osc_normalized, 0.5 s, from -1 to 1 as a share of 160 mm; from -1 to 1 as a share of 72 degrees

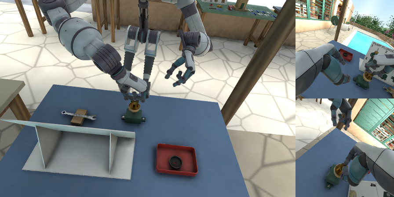R 714 172 136, 1 0 -100, -17 99 0, 0, tips 25 43 133, 27 71 136, 9 54 87. L 570 316 197, 54 -54 -64, -71 -71 -1, 26, tips 22 -26 153, 22 -90 155, 9 -54 92. Camera 1274 306 716, -71 -10 -69, -23 97 10

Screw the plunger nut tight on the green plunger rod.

[0.002, -0.008, 0.002, -0.002, 0.000, -0.235, 1.00, 0.006, 0.014, -0.011, 0.005, -0.020, -0.011, 0.000, 0.007, -0.023, 0.001, 0.000, 0.000, 0.000, 0.000, 0.000, 0.57, 0.000, 0.000, 0.000, 0.000, 0.000, 0.000, 0.000, 0.000, 0.000]
